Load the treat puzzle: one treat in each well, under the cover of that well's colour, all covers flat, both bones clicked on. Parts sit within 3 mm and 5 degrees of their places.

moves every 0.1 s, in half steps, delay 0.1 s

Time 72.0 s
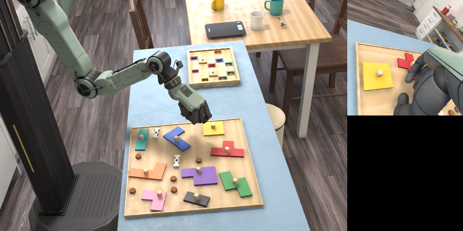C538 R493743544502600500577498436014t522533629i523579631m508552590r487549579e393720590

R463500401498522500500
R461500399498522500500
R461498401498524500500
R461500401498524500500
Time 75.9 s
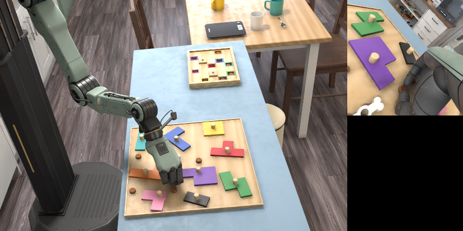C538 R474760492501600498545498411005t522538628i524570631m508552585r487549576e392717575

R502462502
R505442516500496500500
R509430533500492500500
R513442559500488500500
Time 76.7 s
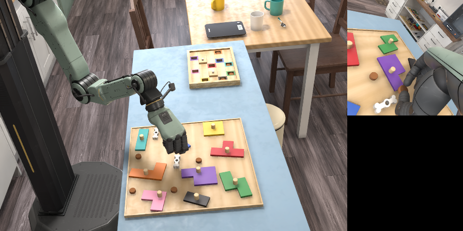C538 R479742516501600497560497420004t522538628i524570631m508552585r487549576e392719583

R525502604502478500500
R525502604502478500500
R527500604502478500500
R525502604502478502500
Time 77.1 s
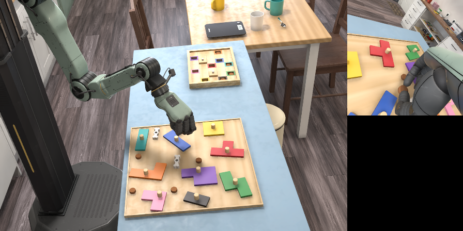C538 R485742539502600498572497431004t522538628i524570631m508552585r487549576e388722591

R525500604502478502500
R527502604502478500500
R527502604502478500500
R525500604502478500500
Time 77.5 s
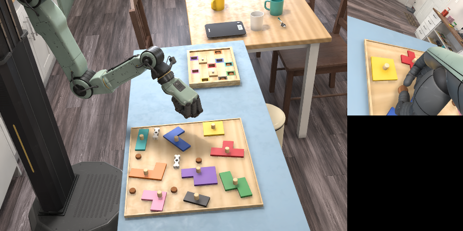C538 R491742562502600498583497444004t522538628i524570631m508552585r487549576e387723596

R525500604502478500500
R527500602502478500500
R527500602502478500500
R527500602502480500500
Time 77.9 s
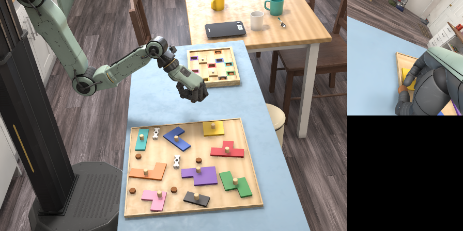C538 R496742585502600498591498458004t522538628i524570631m508552585r487549576e389722601

R525500602502480500500
R525500604502478500500
R525500602502478500500
R527500600502478500500
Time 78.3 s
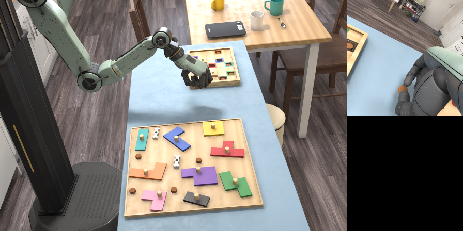C538 R502742608502600498596498474004t522538628i524570631m508552585r487549576e393721606

R527504600502478500500
R524510596502480500500
R522518588502482500500
R518532573502484498500
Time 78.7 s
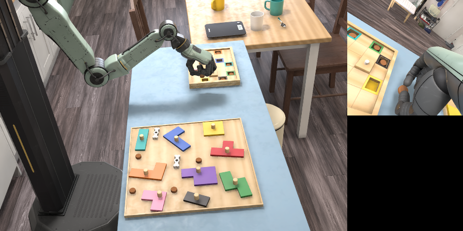C538 R507744630501600499599499489004t522538628i524570631m508552585r487549576e398719611

R515544557502488498500
R509544533502492500500
R503536514
R502522502
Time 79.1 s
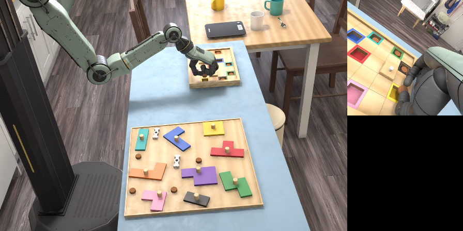C538 R509753639501600499600499495004t522538628i524570631m508552585r487549576e398719613

hold
hold
hold
R498508498
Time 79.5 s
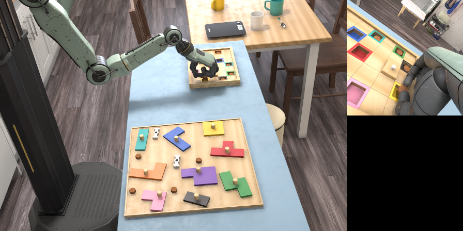C538 R509754639502600500600498495004t522538628i524570631m508552585r487549576e398719613

R498516498
R500516500500500498500
R500512500
R500508500
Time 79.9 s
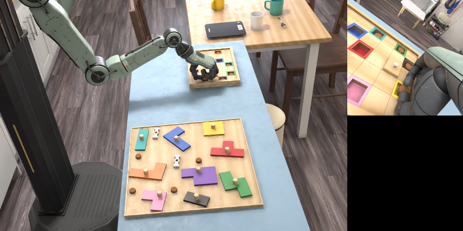C538 R509757638502600500600498495004t522538628i524570631m508552585r487549576e396719613

R500502500
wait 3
Rt500501500i500499500
Rt500499500i500501500
hold
